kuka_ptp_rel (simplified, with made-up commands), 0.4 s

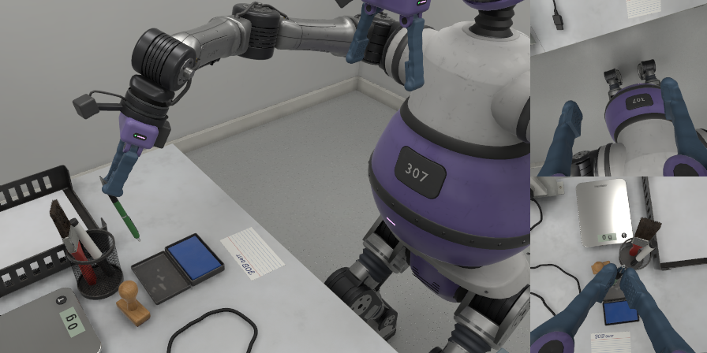R joints 103 11 -90 45 -103 79 -123, 741 -151 240, 49 -7 -87, -34 -93 -12, 7. L joints 147 13 -106 82 -36 98 -115, 375 35 404, 0 0 -100, 0 -100 0, 100. Torso joints 145. Camera 910 467 697, -48 -64 -60, -80 59 1

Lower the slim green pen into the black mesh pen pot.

R: PTP_REL {A1 -0.66, A2 3.23, A3 -4.28, A4 4.72, A5 -8.52, A6 -10.24, A7 -3.69}
R: GRIP(0.3)
